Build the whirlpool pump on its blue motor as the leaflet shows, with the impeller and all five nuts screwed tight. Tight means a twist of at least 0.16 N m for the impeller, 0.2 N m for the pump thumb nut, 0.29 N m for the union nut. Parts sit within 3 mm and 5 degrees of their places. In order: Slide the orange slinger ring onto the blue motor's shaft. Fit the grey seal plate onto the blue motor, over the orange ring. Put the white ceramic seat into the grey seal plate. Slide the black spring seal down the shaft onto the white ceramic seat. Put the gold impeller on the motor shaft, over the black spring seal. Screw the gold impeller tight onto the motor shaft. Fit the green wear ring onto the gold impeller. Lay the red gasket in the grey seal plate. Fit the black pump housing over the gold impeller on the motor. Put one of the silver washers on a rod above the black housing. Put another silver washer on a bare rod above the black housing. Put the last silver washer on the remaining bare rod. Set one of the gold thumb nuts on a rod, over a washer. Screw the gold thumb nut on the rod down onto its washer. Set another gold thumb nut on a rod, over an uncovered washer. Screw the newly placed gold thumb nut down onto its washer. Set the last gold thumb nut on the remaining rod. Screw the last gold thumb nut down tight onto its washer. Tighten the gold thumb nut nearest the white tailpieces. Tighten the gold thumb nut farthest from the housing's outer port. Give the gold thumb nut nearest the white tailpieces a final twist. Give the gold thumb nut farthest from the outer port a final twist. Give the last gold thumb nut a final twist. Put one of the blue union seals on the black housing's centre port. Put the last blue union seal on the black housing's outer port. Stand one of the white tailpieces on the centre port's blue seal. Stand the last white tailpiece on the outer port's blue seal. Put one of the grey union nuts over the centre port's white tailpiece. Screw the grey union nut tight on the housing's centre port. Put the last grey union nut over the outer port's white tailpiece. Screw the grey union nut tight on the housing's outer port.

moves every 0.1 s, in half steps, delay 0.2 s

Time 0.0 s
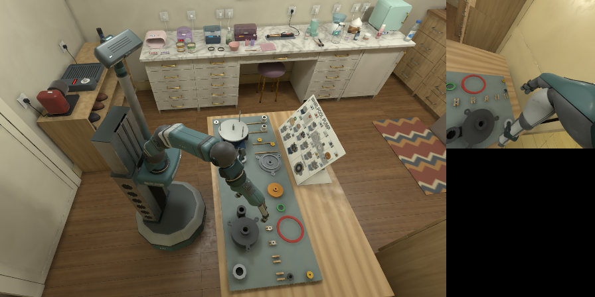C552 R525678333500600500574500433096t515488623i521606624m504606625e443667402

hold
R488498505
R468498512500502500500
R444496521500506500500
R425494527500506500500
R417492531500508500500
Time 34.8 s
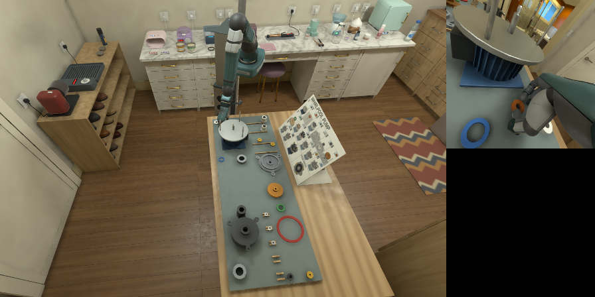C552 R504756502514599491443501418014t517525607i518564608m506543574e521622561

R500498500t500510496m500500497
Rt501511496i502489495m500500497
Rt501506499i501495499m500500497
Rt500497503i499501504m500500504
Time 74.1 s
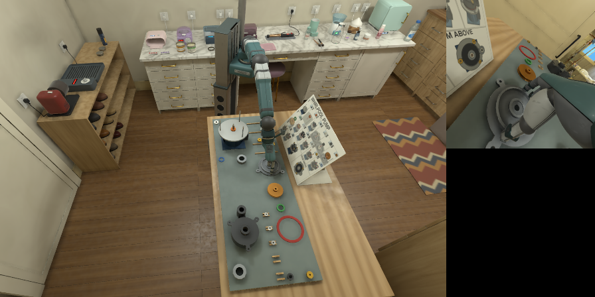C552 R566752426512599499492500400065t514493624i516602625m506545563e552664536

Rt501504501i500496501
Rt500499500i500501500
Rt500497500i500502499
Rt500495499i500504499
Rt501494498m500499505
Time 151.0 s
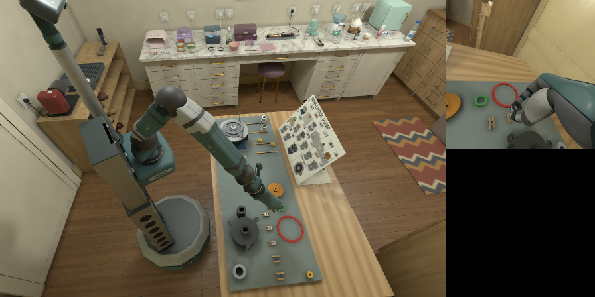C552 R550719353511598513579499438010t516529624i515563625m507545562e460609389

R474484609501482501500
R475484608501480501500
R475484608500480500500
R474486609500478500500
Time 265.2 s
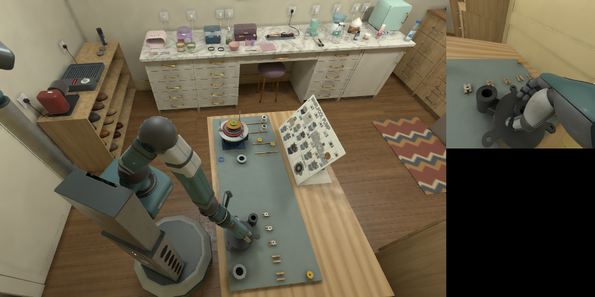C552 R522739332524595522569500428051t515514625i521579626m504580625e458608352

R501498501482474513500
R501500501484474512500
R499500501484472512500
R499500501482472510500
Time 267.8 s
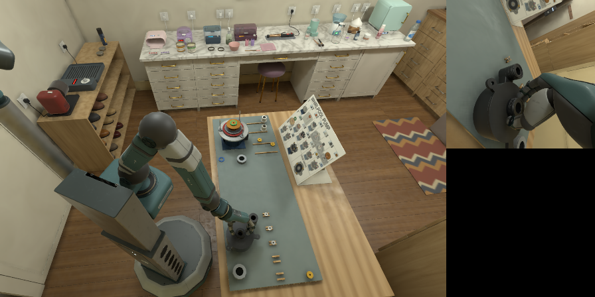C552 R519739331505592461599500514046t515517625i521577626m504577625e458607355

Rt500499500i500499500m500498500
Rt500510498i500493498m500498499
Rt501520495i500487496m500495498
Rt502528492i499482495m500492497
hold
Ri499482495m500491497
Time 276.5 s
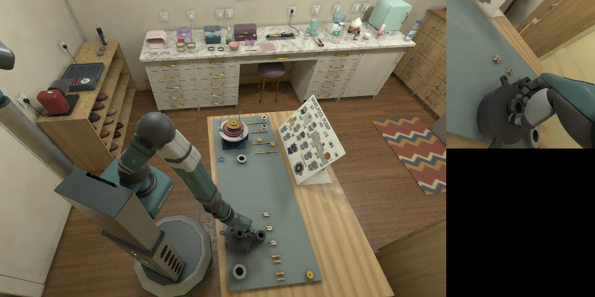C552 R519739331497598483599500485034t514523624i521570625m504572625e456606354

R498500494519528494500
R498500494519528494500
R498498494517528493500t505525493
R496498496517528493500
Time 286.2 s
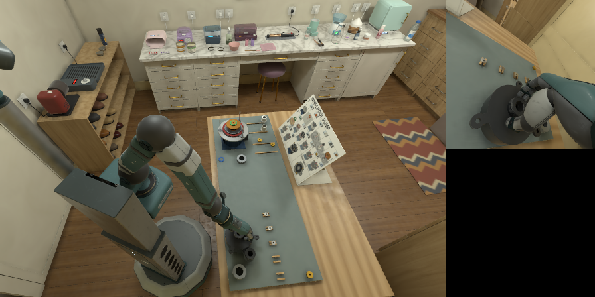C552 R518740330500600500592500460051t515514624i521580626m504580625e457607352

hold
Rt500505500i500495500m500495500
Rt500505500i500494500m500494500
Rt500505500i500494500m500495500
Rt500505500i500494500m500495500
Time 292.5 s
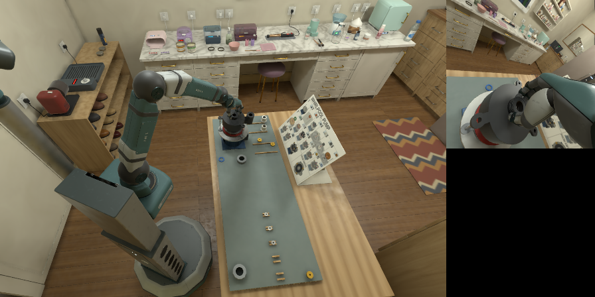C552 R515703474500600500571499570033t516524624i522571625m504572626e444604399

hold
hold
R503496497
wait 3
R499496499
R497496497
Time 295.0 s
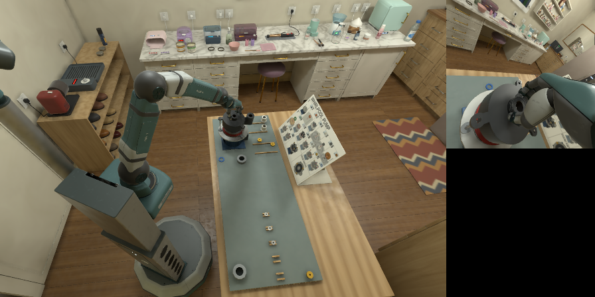C552 R516705474501600500571500570033t516523624i522570625m505572626e444604399

R497498497
R499498496
R502498496
R503498497
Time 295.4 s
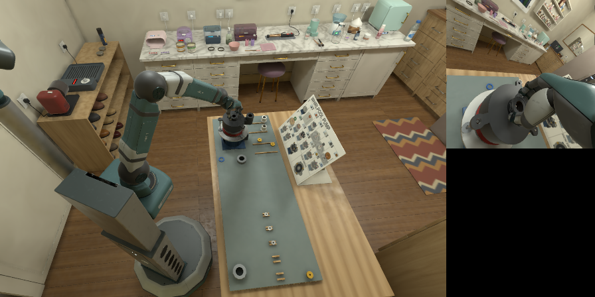C552 R515705474501600500571499570033t516523624i522570625m505572626e444604399

R503500500
R501500501
R499498501
R496496498
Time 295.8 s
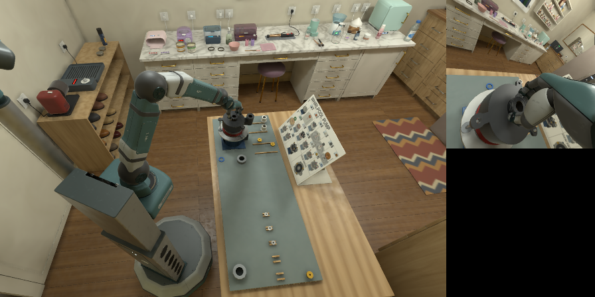C552 R515706474501600500571499570033t516523624i522570625m505572626e444605399

R497496497
R499498496
R502498496
R503498497
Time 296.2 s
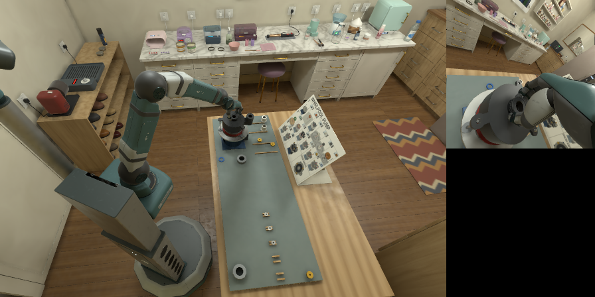C552 R515706474501600500571499570033t516523624i522570625m505572626e444605399

R503498500
R500500503
hold
R496498498
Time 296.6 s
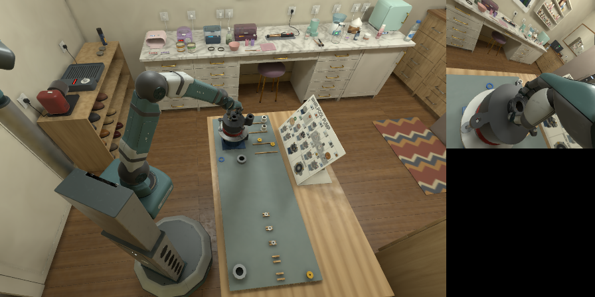C552 R516707474501600500571500570033t516523624i522570625m505572626e445605400

R496498496
R499498496
R502498496
R503498497
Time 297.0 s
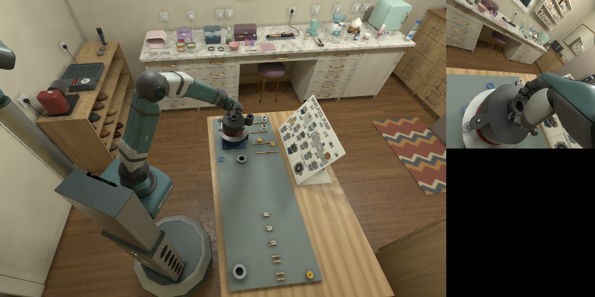C552 R515707474501600500571499570033t516523624i522570625m505572626e445605400

R501498499
R500498500
hold
R499498499
hold
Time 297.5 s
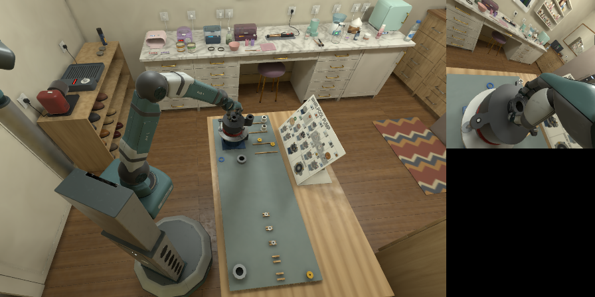C552 R515708474501600500571499570033t516523624i522570625m505572626e445605400

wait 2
R500500497
R500504497
R500506500
R500508500
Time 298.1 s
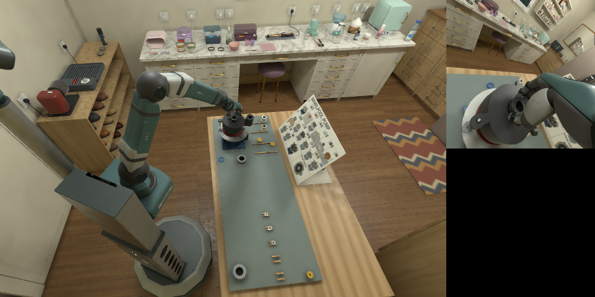C552 R515708474501600500571499570033t516523624i522570625m505572626e445605400

R500508497
R500508497
R499506499
R499506499
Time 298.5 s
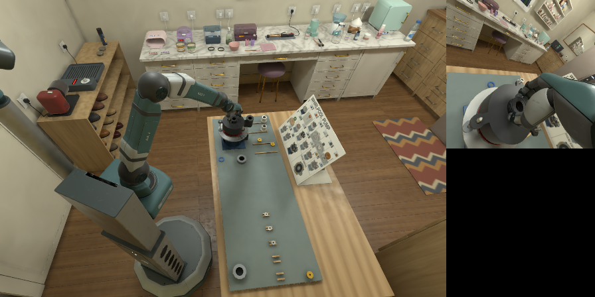C552 R515710474501600500571499570033t516523624i522570625m505572625e446606401

hold
hold
hold
R500496500
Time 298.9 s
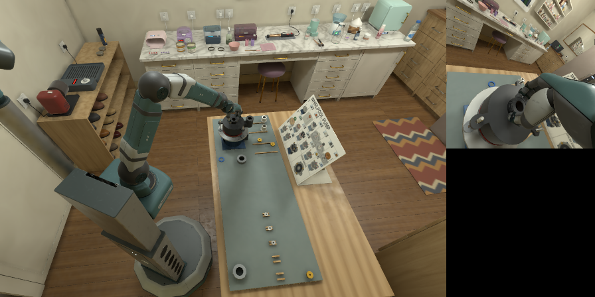C552 R515711474501600500571499570033t516523624i522570625m505572625e446606401

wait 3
R500500500t503523494i498484496m500490497
Rt500504499i500497499m500498499
Rt500498500i500502500m500502500
Rt500497500i500504500m500504500
Rt500492500i500507500m500508500
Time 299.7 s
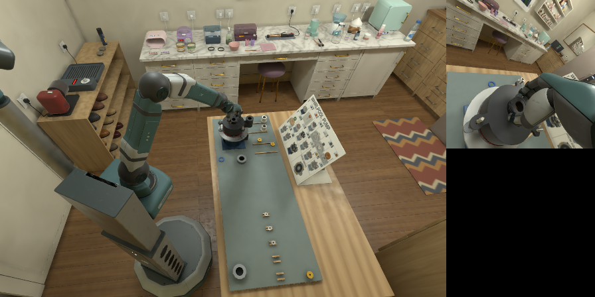C552 R515712474501600500571499570035t516522624i522571625m505572625e447606402

Rt499491500i499509500m499509500
Rt499494500i499505500m499504500
Rt499498500i499501500m499500500
Rt500501500
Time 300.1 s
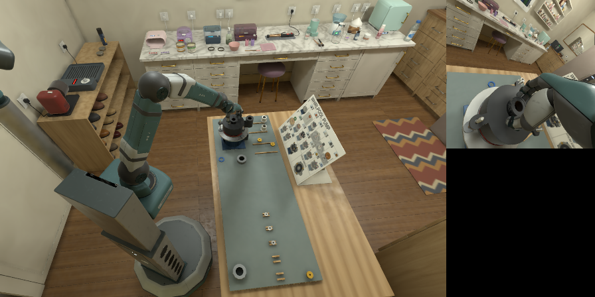C552 R515711474501600500571499570052t516514625i522580625m505581626e446606401

hold
Rt500501500
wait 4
R499500501
hold
hold
R500492500
R501482499
R500474497
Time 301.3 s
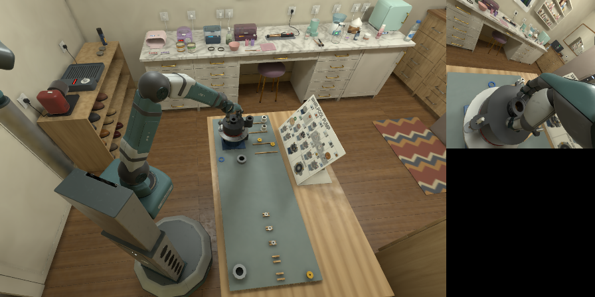C552 R515711474501600500571499570051t515514625i521579625m504580626e446606401

R500474497
R500482500
hold
hold
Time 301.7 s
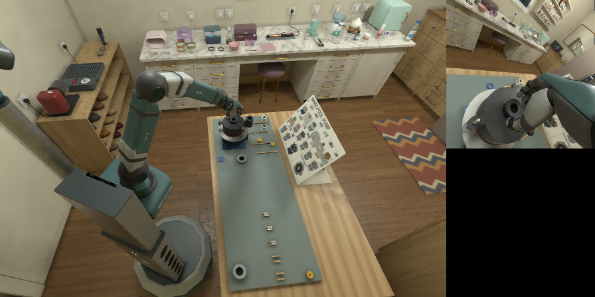C552 R515706474501600500571499570051t515514625i521579625m504580626e445605400

hold
Ri500501500m500499499
Rt500494501i499508501m500489495
Rt500485501i497517501m500474480
Rt500478499i495520499m501468462
Rt500480498i495518497m502478458
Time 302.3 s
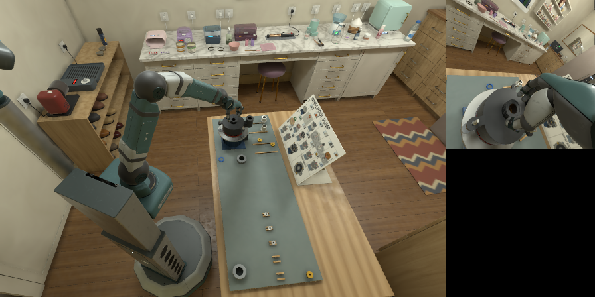C552 R515706474501600500571499570052t515513625i521582626m504577624e444604399

Rm502490471
Rm501497487
Rm500499495
hold
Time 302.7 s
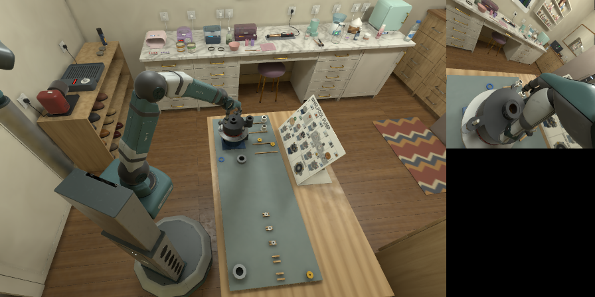C552 R515706474501600500571499570069t515491624i516603625m506545583e444604399

R502494490t500515501i500489502
R507484472500504500500t500516500
R514488447500510500500t500514497i500487500
R522506419500516500500t500510492i500489493
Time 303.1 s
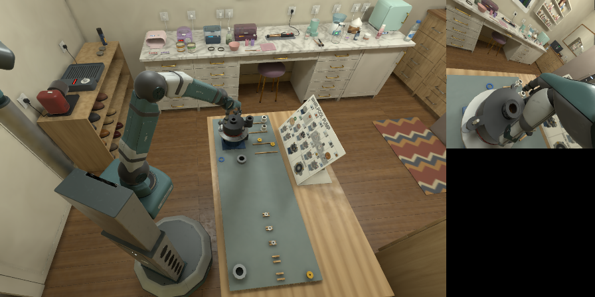C552 R515705473501600500571499570068t515491624i515603624m506544574e444604399

R526522402500520500500t501512484i500489488
R529528397500520500500i501488484
R529532394499522501500t501511490i501490488
R529532394499522501500t500511496i501490494
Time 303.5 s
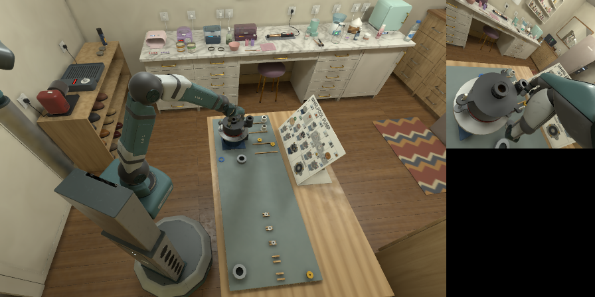C552 R519706458501600501579499562039t516510616i515584619m506544574e443602392

R529532391499522499500t501510499i501491499
R529532391499522499500t500502500i500495500
R529532391499524501500t500499500i501496500
R530532393499524501500
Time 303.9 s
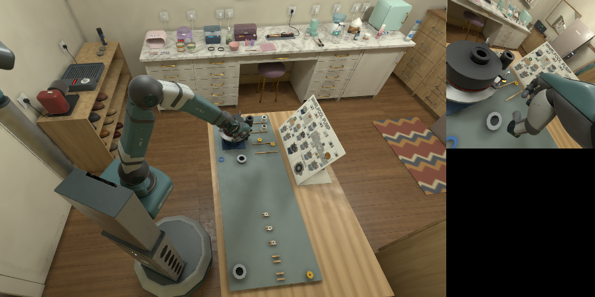C552 R525713435501600501588499548019t517524607i517571608m506544574e444601387

R531532390499524499500t500502500i500498500
R529532388499524499500t500501500
R529532391500524500500t500503499i500496499m500500499
R529532391499526501500i500499500m501500500
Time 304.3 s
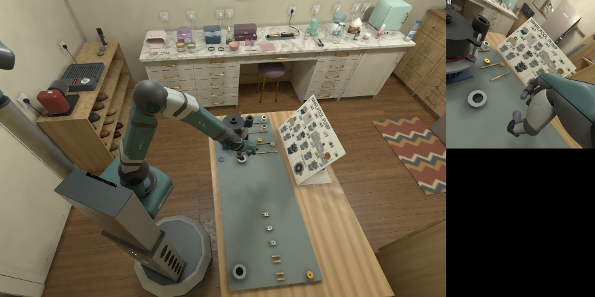C552 R531720413501600500595499531018t517523607i517568608m506544574e449602382

R528532390499524501500t501503499i501497499m500500499
R529532388499524499500t501501500i500501500m500500501
R528532390499524499500
R528532390500524500500
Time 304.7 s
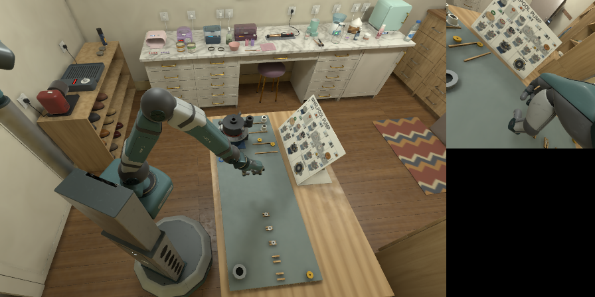C552 R537727391500600500599500513013t517526606i517566608m507544574e456604376

R528532390500524500500
R528532390499522499500
R528532390499522499500
R528532390500522500500
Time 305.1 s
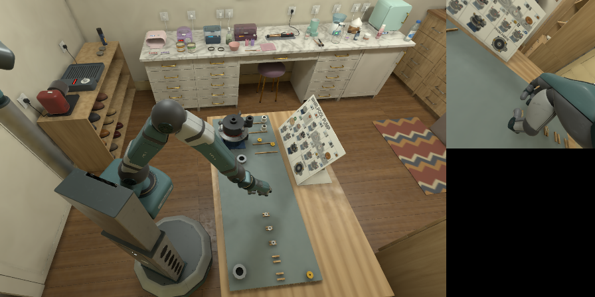C552 R542733371500600501600500497013t518527606i518566608m506544574e463609368

R528532390499520501500
R526532391497518500500
R525532392499518499500
R523530397499518499500
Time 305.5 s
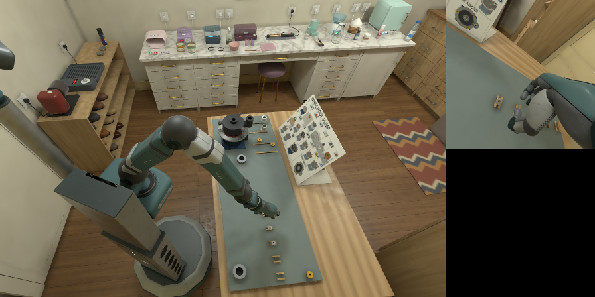C552 R548740349500600501598501480013t518527606i518567608m506544574e471616358

R519524413499514499500
R514518437499510499500
R508510464500506500500
R504504483
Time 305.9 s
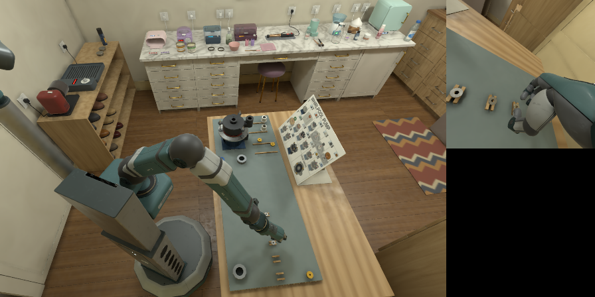C552 R554747325500600500594500467013t518527606i517567608m506544574e476624349

R500500494
hold
hold
hold
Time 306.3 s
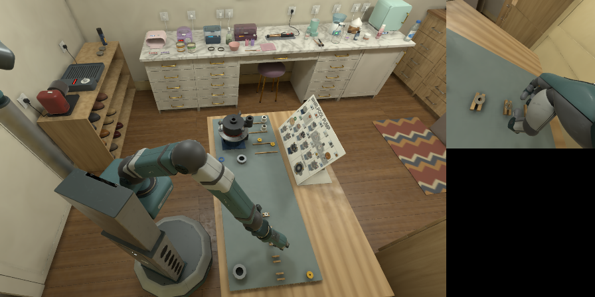C552 R555749321500600500593501464013t518527606i517567608m506544574e477626346

R505516506500498500500
R508530512
R506530510500498500500
R504522507
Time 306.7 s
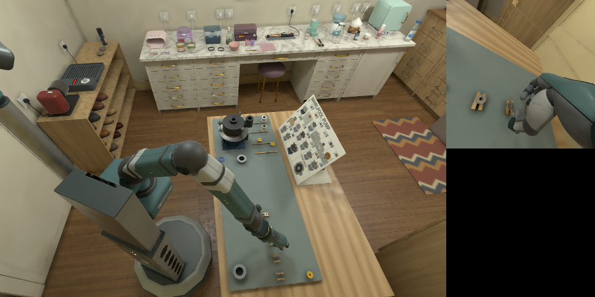C552 R556751321500600500594500465013t518527606i517567608m506544574e478627346

R501512504
hold
R500500500
hold
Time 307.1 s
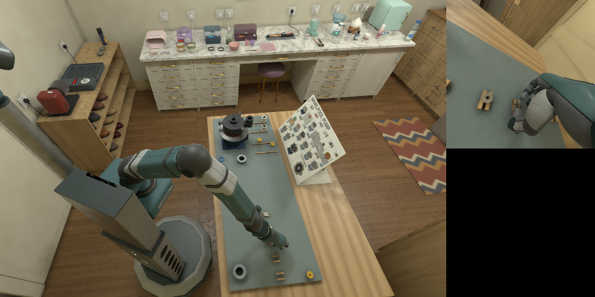C552 R556755323500600500594500465013t518527606i517567608m506544574e480630346

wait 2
R500502500
hold
Rt500505500i500495500
R500500500
hold
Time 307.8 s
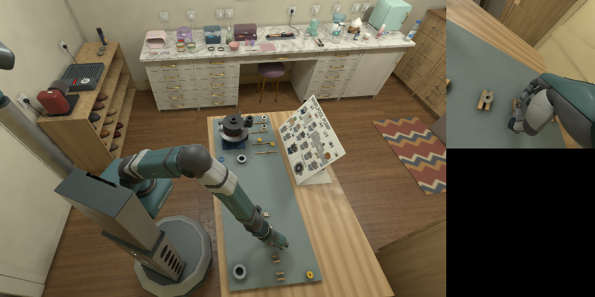C552 R556755322500600500594500465013t518527606i517566608m506544574e480630346

Ri501495500
Rt500501500i501495500
Rt500502500i501495500
Rt500499500i500499500
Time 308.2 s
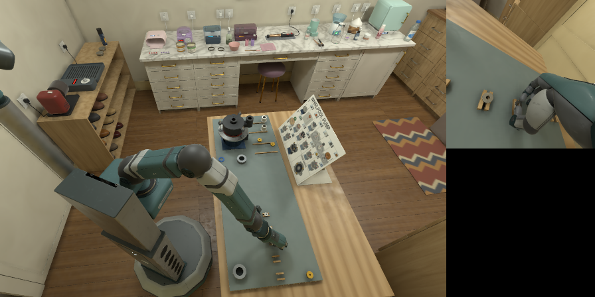C552 R556755322500600500594500465005t518532606i518560608m506544574e480630346

Rt500501499i500498499m500500498
R500502500m500500497
Rt500503499i500497499m500500497
Rm500500497
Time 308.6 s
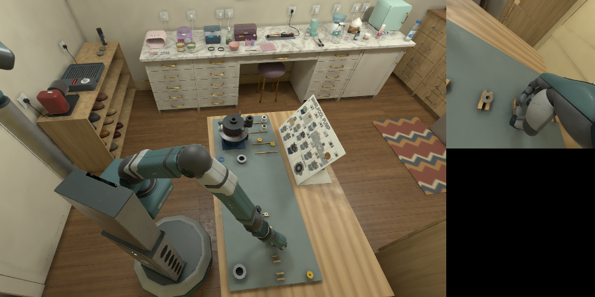C552 R556755322500600500594500465005t518531606i518559608m506544573e480630346

Rm500500497
Ri501497498m500500497
R500500500
R500494500
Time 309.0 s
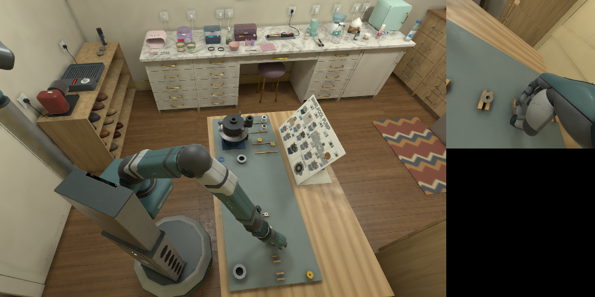C552 R556755322500600500594500465005t517532607i518559608m506544569e481630346

R500486500
R500480500
R499476501
R498466510500498500500
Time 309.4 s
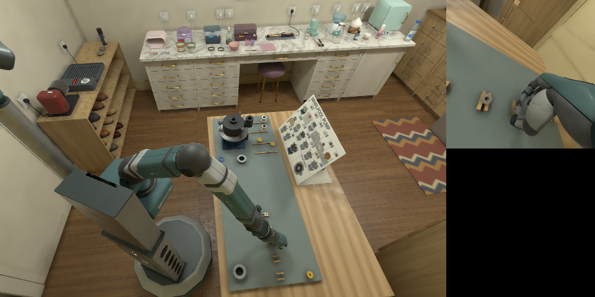C552 R556753322500600500594500465005t517532607i519560608m506544568e480630346

R496454525500496500500
R488452556500490500500
R484458584500484500500
R483466601500482500500
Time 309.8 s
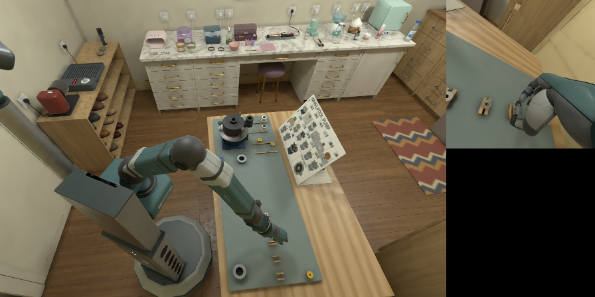C552 R556746325500600500594500467005t517532607i519560608m506544568e476624349

R482470607501480501500
R482470607501480501500
R481470608500480500500
R481470611500478500500
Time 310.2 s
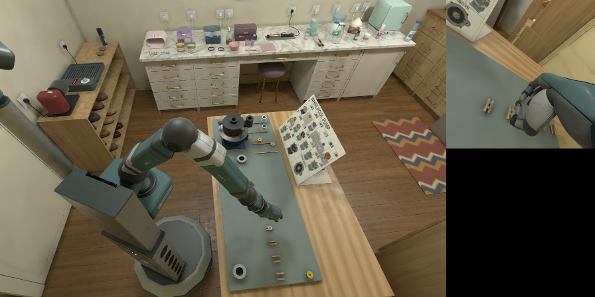C552 R551738347500600500598500481005t517532607i519560608m506544568e471616358

R482470609501478501500
R482470609501478501500
R481470611501478501500
R481470611501476501500
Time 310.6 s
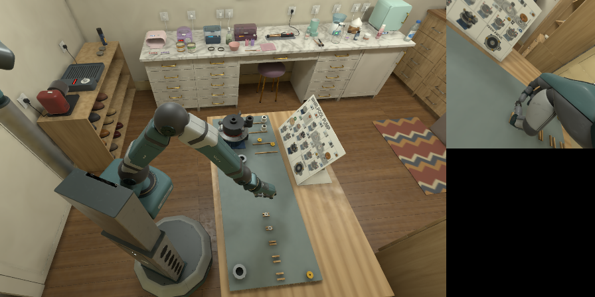C552 R547731370500600500600500497005t517532607i519559608m506544568e464610368

R482470612500476500500t500501500i500498500m500500499
R482472607501478499500t500504501i500497502m500500506
R487482570501486501500
R494494529501496501500t500504500i500496500
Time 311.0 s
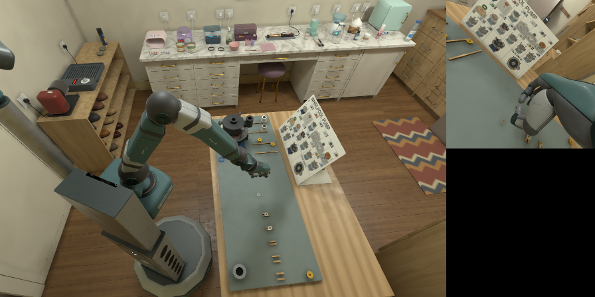C552 R543724393500600499599500515001t518534606i519556607m506544568e458606376

Rt500503500
Rt500504500
R500500500t500499500i500503500
R502504482500504500500t499488500i498515500
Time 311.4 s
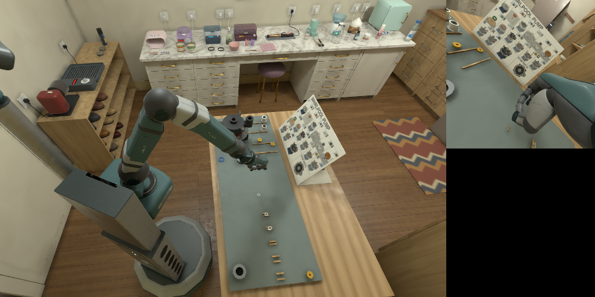C552 R542723398500600500598500519000t518538606i519552608m506543574e456605378

R508512458500508500500
R511520434497512500500t500490500
R514524413497516500500
R517528402497518500500
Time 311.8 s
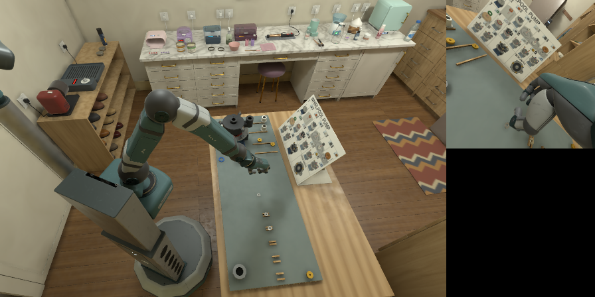C552 R543724394500600500599500516008t517531607i518564608m506544574e457605377

R519528398497518500500
R517528396497518500500
R518528393496518498500
R518528393496516498500
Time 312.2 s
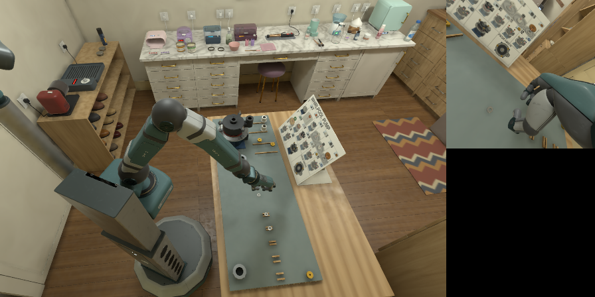C552 R547731372499600498600501501014t517527607i517567608m506544574e462608371

R518528393497516500500
R516530395497516500500
R516528395497516500500
R516528395497516500500
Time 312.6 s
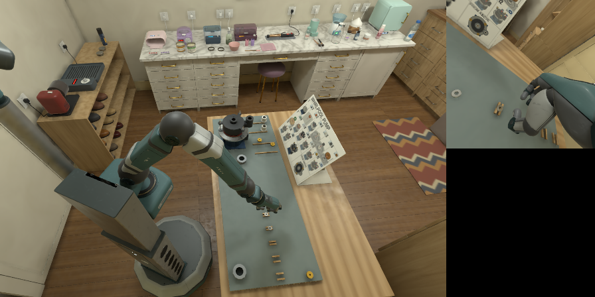C552 R550736353499600496600500490014t517527607i517567608m506544574e468613362

R516528395497514500500
R516528395497514500500
R515528396497514500500
R516526400496512498500
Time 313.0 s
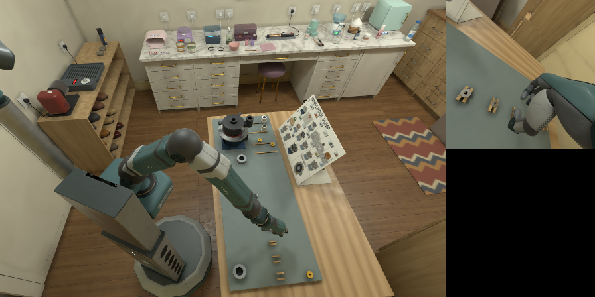C552 R555743328498600494597501477014t517527607i517567608m506544574e474620352

R515524406496510498500
R510520424497508500500
R506514447497506500500
R503506470
